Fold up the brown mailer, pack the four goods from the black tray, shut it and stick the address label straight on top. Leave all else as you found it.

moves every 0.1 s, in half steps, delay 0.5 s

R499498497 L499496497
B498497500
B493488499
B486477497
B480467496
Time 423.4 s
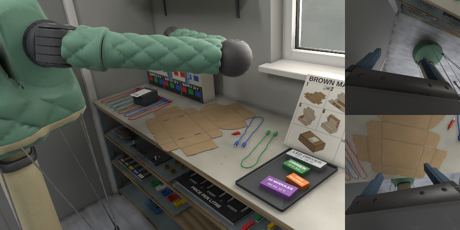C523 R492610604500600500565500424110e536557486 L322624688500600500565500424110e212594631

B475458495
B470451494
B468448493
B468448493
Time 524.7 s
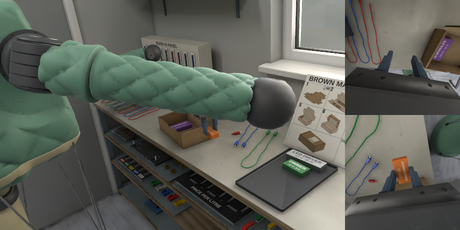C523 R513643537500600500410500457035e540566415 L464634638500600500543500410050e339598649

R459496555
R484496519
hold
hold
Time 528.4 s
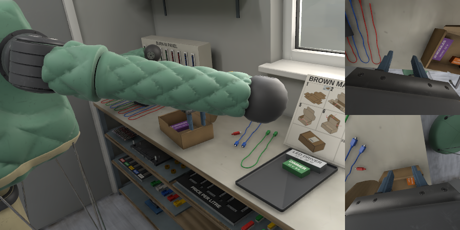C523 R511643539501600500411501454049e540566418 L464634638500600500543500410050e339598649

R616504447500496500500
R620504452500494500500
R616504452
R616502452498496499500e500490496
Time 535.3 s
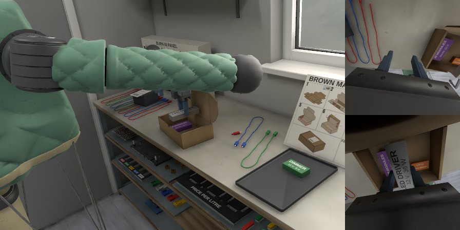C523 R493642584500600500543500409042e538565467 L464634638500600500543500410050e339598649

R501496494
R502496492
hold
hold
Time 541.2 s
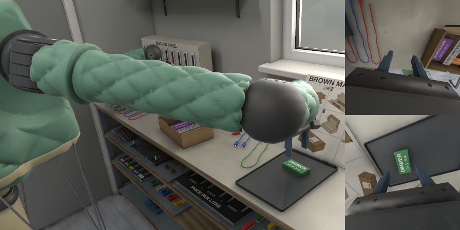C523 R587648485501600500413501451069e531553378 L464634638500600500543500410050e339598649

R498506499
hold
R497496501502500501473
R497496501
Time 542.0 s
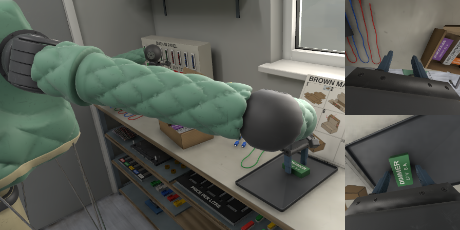C523 R587665485499600500413500451065e531560382 L464634638500600500543500410050e339598649

hold
hold
hold
R490450506500496500500 L513482498500524500530
R476406514500488500500 L527466497500550500500
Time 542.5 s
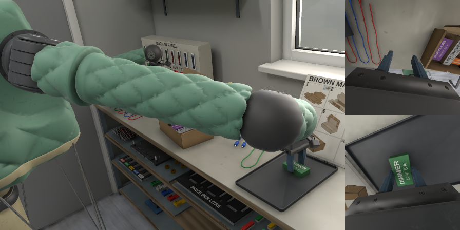C523 R587665485499600500413499451044e531560382 L464634638500600500543500410050e339598649

R453396528501476498500e505468496 L533458499500560500500
R428422544500466500500e508478509 L531462499500560500500
R412450555500462500500e512492523 L533462499500560500500
R404476562499462502500 L533462499500560500500
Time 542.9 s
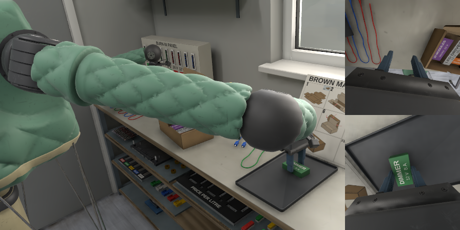C523 R586665485499600500413499451044e531559381 L464634638500600500542500409050e340597649

R398492563499462502500 L534462497500560500500
R394494566502460501500 L534460497500560500500
R398496561502462501500 L532460498500558500500
R397494562500462500500 L533458496498558499500
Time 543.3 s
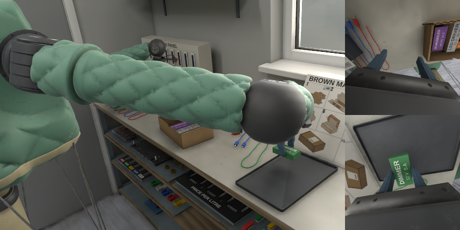C523 R575646493500600500424500434044e532553379 L472625637500600500498500400080e349591652

R395494564500462500500e522512566 L533460496499560497500
R395494564500462500500 L533462499501560498500
R402492565500462500500 L532462498500560500500
R402492573500460500500 L532462498500556500500
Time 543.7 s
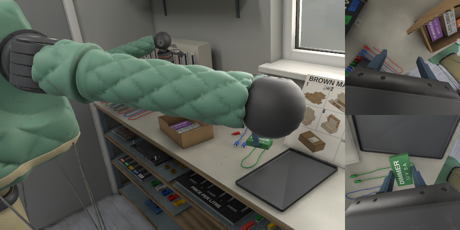C523 R554644506500600500446500416044e534556386 L480618637500600500455500411080e357585653

R409490577500462500500 L516476500500534500500
R412490583500462500500 L504488498
R424490587500462500500e514514615
R433492595502462501500
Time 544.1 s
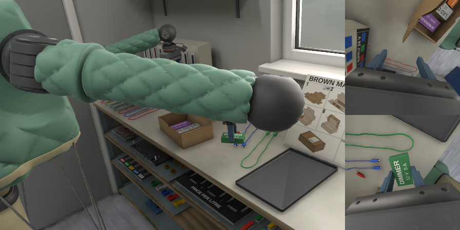C523 R532644520500600500473500404044e538558399 L488610636500600500421500439080e365579654

R457494605502460501500
R482496614500460500500
R496496618500462500500
R498496607500466500500
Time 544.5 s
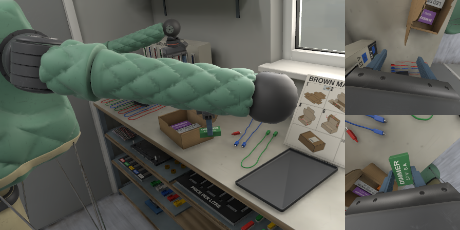C523 R513643537500600500501500400044e541562419 L491606636500600500410500457080e368577654

R498496566503478499500
R499494522503492499500
L499494495
hold
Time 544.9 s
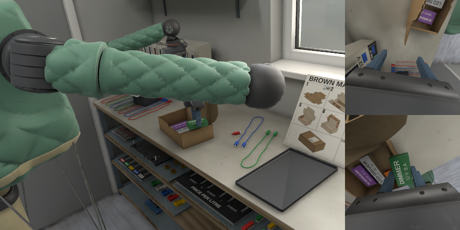C523 R506642560499600500530500405044e542563444 L491606636500600500410500457080e368577654

hold
hold
hold
R499498497
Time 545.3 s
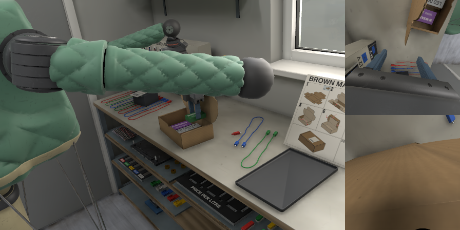C523 R506642573500600500543500410044e541563453 L491606636500600500410500457080e368577654

R500498496
R501498494 L501496494
hold
R500498496
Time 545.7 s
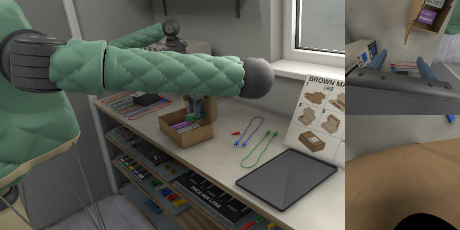C523 R506642572499600500543500410044e541563453 L491606636500600500410500457080e368577654

hold
hold
R498534499
R497570501498500499500
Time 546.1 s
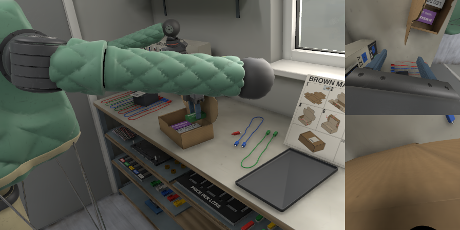C523 R506642572500600500543500410044e541563452 L491606636500600500410500457080e368577654

R497588498
R501580498501500498500
R498566496
R498538499501500498510
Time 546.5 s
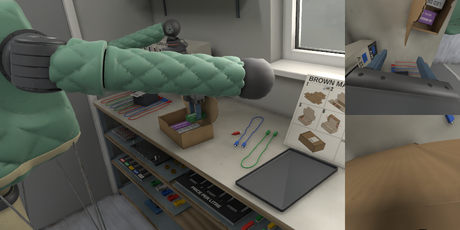C523 R506643572500600500543501410044e541565452 L491606636500600500410500457080e368577654

R499516497500500500508
R499504497
hold
hold
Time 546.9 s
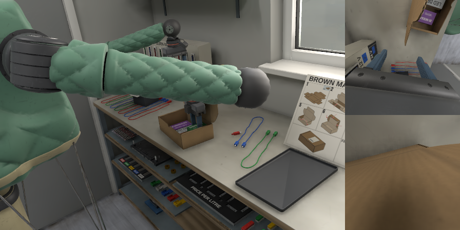C523 R506662572500600499543499410044e538573454 L491606636500600500410500457080e368577654

hold
hold
hold
hold
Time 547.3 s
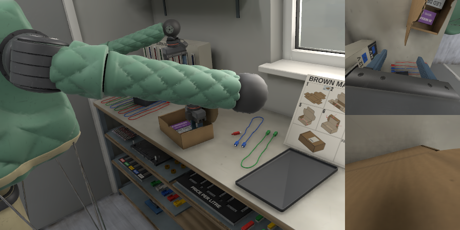C523 R506665572500600499543499410052e537575455 L491606636500600500410500457080e368577654

R498494499
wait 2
R499498497
R499490497
R499446497
R500398496e515450497
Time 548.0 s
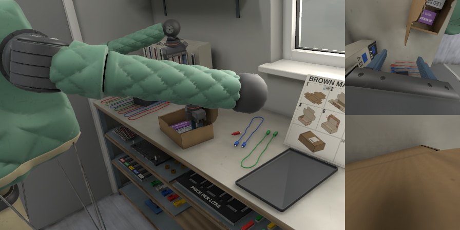C523 R506665572500600499543499410052e537574455 L491606636500600500410500457080e368577654

R500382479
R503392460 L501496491
R509426422500500500500 L517496459e535496492
R513462394499502502500 L534496425500500500460e556478491
R519482395500518507500 L544496405e569480485
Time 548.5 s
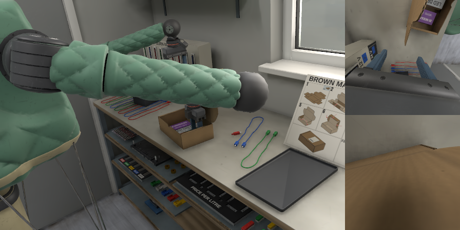C523 R506658572500600500543500410052e539569453 L491606636500600500410500457080e368577654

R523486421501536514500 L543496407
R527488442500550521500 L542498409
R530488457500558523500 L537498417500500500460
R530486464500562523500 L520498449500500500469
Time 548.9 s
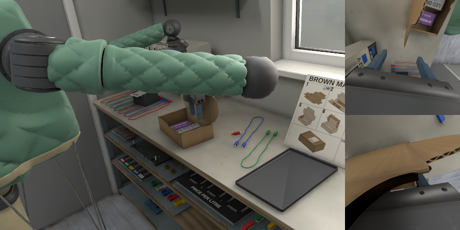C523 R507639560501600500543500410052e543559437 L494606630500600500410500457080e374574653

R530484469500562523500 L506498485500500496500
R531482479500562523500e491502456 L509500508506500485500
R531482490500562523518e493502468 L520504514513500473500
R538480506502562524500e494506478 L528506516515500467500
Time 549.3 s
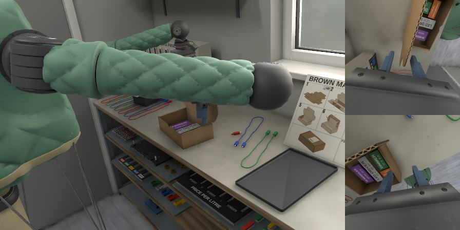C523 R513636544489599502515504401052e542560419 L503606610500600500410500457030e387575648

R538480518502560524500 L529508514515500467497
R539478528500562523500 L529514514516500465500
R543476534500564523500 L529518514517500463500
R531480527501546519500 L519516511513500473503
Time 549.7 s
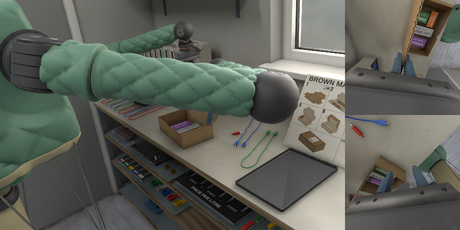C523 R520633538474596511467502406052e540560406 L507606607507600504410508457009e386576648

R512488512502520508500 L506510506506500485500
R501496503
R497498501500500500500 L497502501501500498497
hold
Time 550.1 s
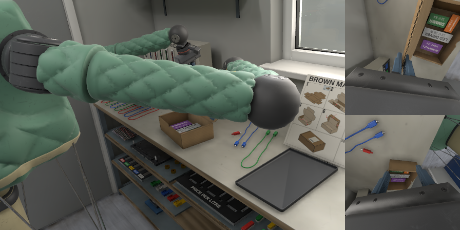C523 R529629543466590526428493431070e539561403 L514608610531594515415534459006e381579649

hold
R496496500 L497498501501500498504
hold
L497496501500500500500
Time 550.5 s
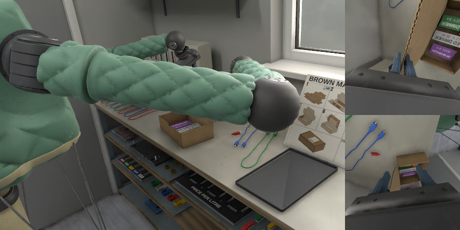C523 R533627545465588532419489442070e538562403 L516610611539590519419543461010e379580649

L497498501
hold
hold
hold
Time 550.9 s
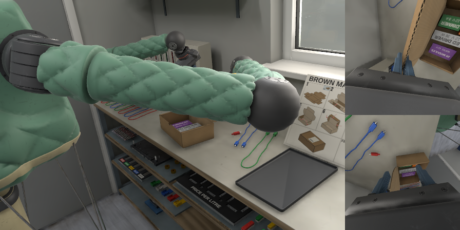C523 R532627545464588532419488442070e538562403 L516610611539590519418543462010e379580649

R512492512500520507500 L517516515512498472497
R525486521501538514500 L534530525523498449500
R518488517501528510500 L533538524525500450507
L531536518521500457500
L530540515517500463500
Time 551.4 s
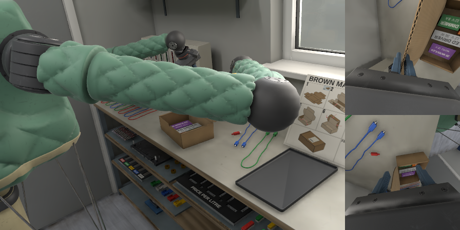C523 R532627545464588532419488442070e538562403 L515610611538590518418543462010e379580649

L518530508509500477500
L487492495496500511500
hold
hold
